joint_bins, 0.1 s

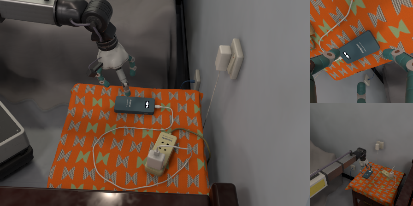R joints -38 130 135 1 -75 -122, 652 476 668, 19 17 -97, -93 36 -12, 86, tips 0 -51 147, 44 26 146, -44 26 147. Torso joints 426. Camera 1221 9 1382, -45 50 -74, 69 72 6

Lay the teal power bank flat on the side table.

128 119 119 129 140 128 155 128 128 128 128 128 128 128 128 128 128
